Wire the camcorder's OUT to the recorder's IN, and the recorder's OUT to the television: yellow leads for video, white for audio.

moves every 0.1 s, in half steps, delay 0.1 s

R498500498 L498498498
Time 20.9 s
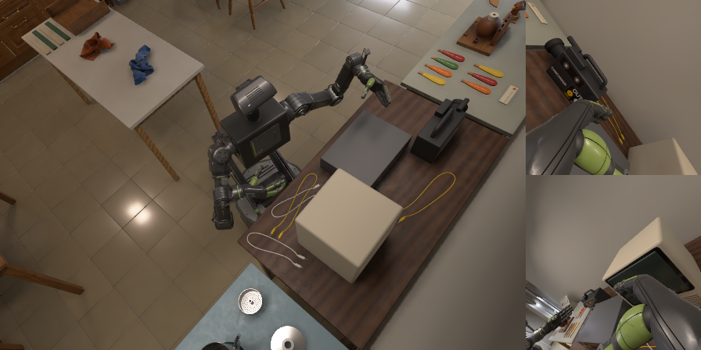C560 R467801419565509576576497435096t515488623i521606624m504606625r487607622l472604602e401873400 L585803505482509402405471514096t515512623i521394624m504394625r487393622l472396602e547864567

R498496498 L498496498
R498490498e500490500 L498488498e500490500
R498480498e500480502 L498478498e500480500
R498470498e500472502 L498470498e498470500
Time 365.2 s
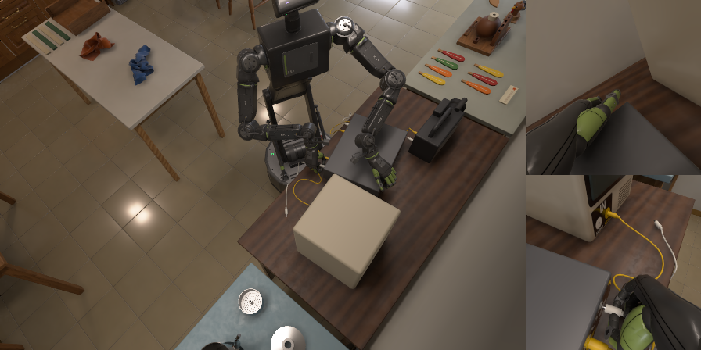C560 R526867461555584505450537422000t517538603i519556608m506545564r490540558l479540552e438829499 L583859428498597477427514567000t564404580i523419605m505416611r487422606l468431591e604795520

R520492491500506498500 L491498505i500501500l500501500
R522488487498504500500t505521487i507474477r499501499l500501499 L489498506
R522486485496504499500t506521487i507475478 L489498506500500500500
R520486487 Li500504500
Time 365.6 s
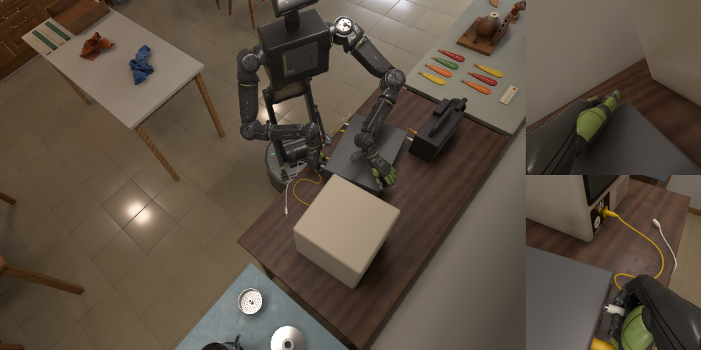C560 R527868460554584503447537424000t515540602i519555609m506546562r490541557l478541551e441829499 L583859429499597478427514566000t564404580i523416605m505416611r487422606l468428592e604795520

Rm500499501r500502499 Ll501504499
Rt507524485i507474476 L485500506i500506499l501505499
Li500507499l501506499
hold
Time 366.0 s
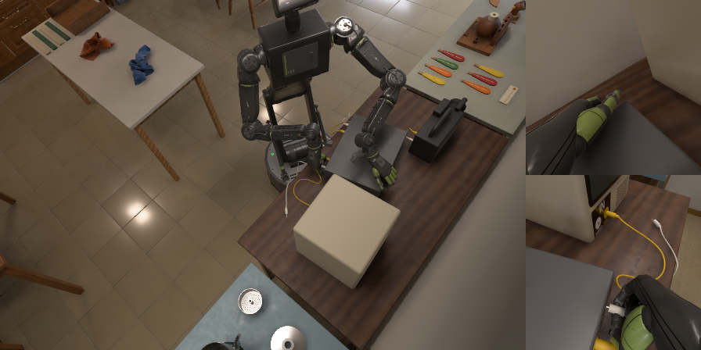C560 R528868459554584503447537424000t515541603i519551610m506547561r490543556l478542551e442829499 L584859429499597478426514566000t564404580i523416606m505416611r487422606l468429592e604795521

Rt507526482i507474472 L483500506i501508498l501507498
R507488497499498496500e499494490 L488500502i501508498
R502494500499496496500t508525482i507474474m500499501 L490500501i500509498l501507498
R500494502t506518489i505481482m500498504r500499502l500499501
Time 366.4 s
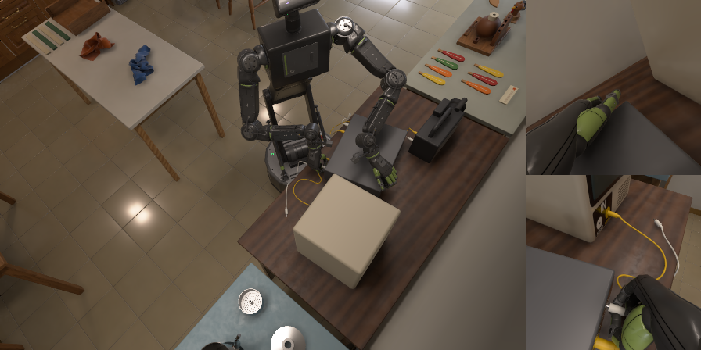C560 R528868460555584505449538423000t514541604i519551610m506547561r490543556l478542551e441829498 L584859428498598478427514567000t564404580i523419605m505416611r487422606l469432591e604795521

Rt504503498i501498492m500497508r500499503l500499503 L488498502
R500494500498500498500t503490502i499512497m500498508r500498508l501498507
Rt503488503i499514497m500498512r500499505
Rt502487503i499510496m500499512 Ll500502499
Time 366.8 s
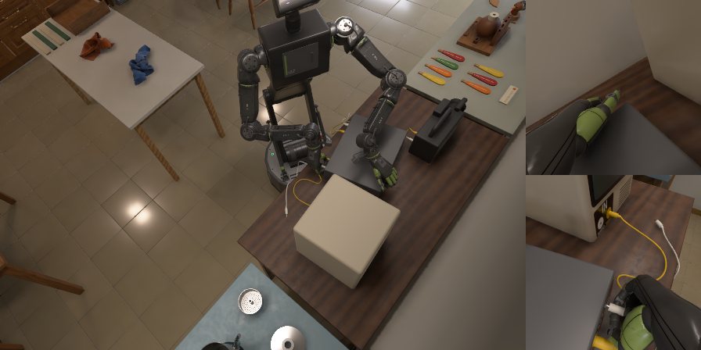C560 R528867459555583504449538423004t517534606i518562608m507544567r490541563l479539557e440828498 L584859428498597478427514567000t564404580i523421605m505416611r487422606l469433591e604795520

Rt500495501i499506498m500500510r500500502l500500502
Ri500501500m499501509l500500502 Li500504499
Rt500502499i500498501r500500502 Ll500502499
R497504504500498500500r500500502 Ll500501499
